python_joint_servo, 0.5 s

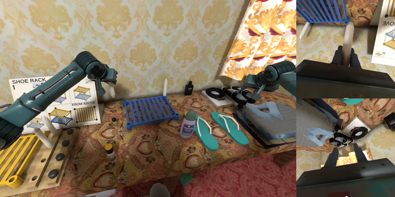R joints 70 50 -57 65 50 -66 34, 675 -471 225, 61 -22 -76, 36 93 2, 46. L joints 65 40 -51 94 43 -79 40, 637 235 263, 69 -1 -72, 1 100 -1, 22. Torso joints 121. Base. Camera 116 7 563, 80 6 -60, 8 -100 0
right.servo_j([1.229, 0.871, -0.990, 1.135, 0.874, -1.146, 0.594])
right.gripper.move(0.046)
left.servo_j([1.139, 0.706, -0.892, 1.647, 0.756, -1.377, 0.701])
left.gripper.move(0.022)
torso.move(0.121)
base.move(0.000, 0.000, 0.000)

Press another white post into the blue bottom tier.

left.servo_j([1.123, 0.490, -0.946, 1.143, 0.668, -1.065, 0.541])
left.gripper.move(0.000)
